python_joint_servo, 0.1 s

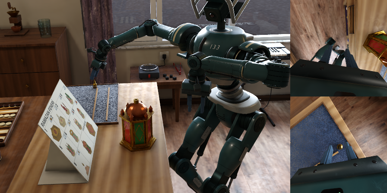R joints 62 94 -77 86 -107 59 -129, 386 -668 84, 25 -33 -91, -78 -62 1, 38. L joints 112 55 -101 129 -75 88 -71, 338 192 197, 0 0 -100, 60 -80 0, 40. Torso joints 344. Base. Camera 1232 1194 880, -49 -76 -42, -83 56 -3
right.servo_j([1.089, 1.648, -1.339, 1.509, -1.860, 1.035, -2.251])
right.gripper.move(0.038)
left.servo_j([1.961, 0.962, -1.756, 2.255, -1.312, 1.540, -1.232])
left.gripper.move(0.040)
torso.move(0.344)
base.move(0.000, 0.000, 0.000)

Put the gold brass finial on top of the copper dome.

right.servo_j([1.078, 1.638, -1.348, 1.499, -1.863, 1.018, -2.245])
left.servo_j([1.961, 0.962, -1.756, 2.254, -1.312, 1.540, -1.231])
